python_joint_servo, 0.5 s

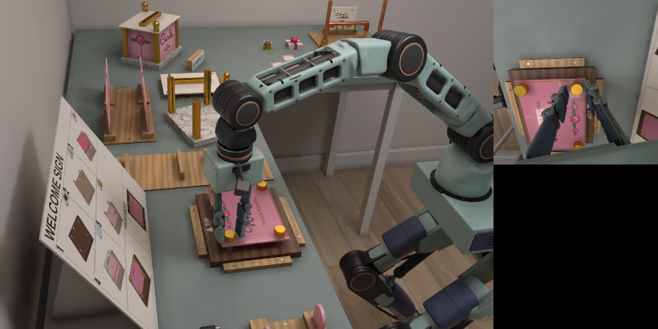R joints -5 47 17 55 -13 80 96, 648 138 70, 0 -1 -100, 97 23 0, 32. Torso joints 187. Base. Camera 823 893 761, -21 -80 -57, -97 21 6
arm.servo_j([-0.085, 0.827, 0.299, 0.956, -0.233, 1.392, 1.670])
arm.gripper.move(0.032)
torso.move(0.187)
base.move(0.000, 0.000, 0.000)

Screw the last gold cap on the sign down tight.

arm.servo_j([0.013, 0.859, 0.519, 0.953, -0.396, 1.418, 0.540])
